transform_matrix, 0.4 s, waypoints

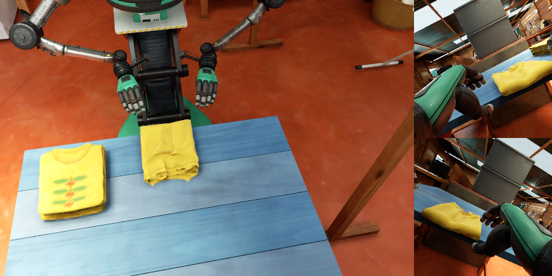R 385 -77 58, 67 24 -71, 73 -1 68, 52, tips 15 13 125, 21 80 126, 4 80 125, -12 80 122, -28 82 109. L 392 131 58, 65 -28 -70, -72 4 -69, 49, tips 15 -15 124, 21 -79 125, 4 -79 126, -13 -79 122, -28 -82 110. Base. Camera 1269 -7 988, -60 12 -79, 18 98 1
right matrix: -0.157 0.729 0.666 0.385 0.970 -0.012 0.241 -0.077 0.183 0.685 -0.706 0.058; gripper: 0.052; thumb: 0.015 0.013 0.125; index: 0.021 0.080 0.126; middle: 0.004 0.080 0.125; ring: -0.012 0.080 0.122; little: -0.028 0.082 0.109
left matrix: -0.226 -0.725 0.651 0.392 -0.958 0.042 -0.285 0.131 0.179 -0.688 -0.703 0.058; gripper: 0.049; thumb: 0.015 -0.015 0.124; index: 0.021 -0.079 0.125; middle: 0.004 -0.079 0.126; ring: -0.013 -0.079 0.122; little: -0.028 -0.082 0.110
base: 0.000 0.000 0.000

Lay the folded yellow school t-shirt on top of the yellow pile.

right matrix: -0.279 0.510 0.814 0.395 0.944 -0.011 0.331 -0.071 0.178 0.860 -0.478 0.008; gripper: 0.050; thumb: 0.015 0.014 0.125; index: 0.021 0.079 0.125
left matrix: -0.284 -0.510 0.812 0.392 -0.946 0.007 -0.325 0.072 0.160 -0.860 -0.484 0.011; middle: 0.004 -0.079 0.125
